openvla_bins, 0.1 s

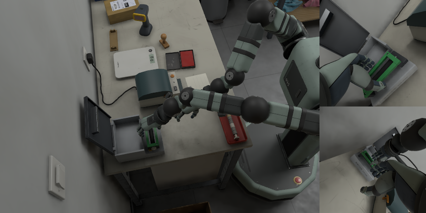R 106 45 1165, -13 52 85, -96 14 -23, 48, tips 12 9 105, 18 70 105, 4 70 105, -10 70 103. L -38 93 1186, 8 49 87, 99 -16 0, 58, tips 13 -5 104, 17 -76 106, 3 -75 106, -11 -75 102. Base. Camera 1153, -8 -50 -86

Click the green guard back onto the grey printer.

128 128 128 128 128 128 151 128 128 128 128 128 128 128 128 128 128 128 128 128 127 127 127 127 127 187 128 128 128 128 128 128 128 129 128 128 128 128 128 128 128
